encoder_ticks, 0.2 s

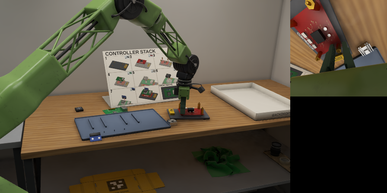R joints 12 51 81 0 48 -129, 977 -193 846, 0 0 -100, -89 -46 0, 21. Torso joints 580. Base. Camera -244 -797 1402, 78 52 -33, 56 -83 2
2184,2627,2969,2049,2599,579,21,580,0,0,2048

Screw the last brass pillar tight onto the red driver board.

2184,2627,2969,2049,2599,596,6,580,0,0,2048
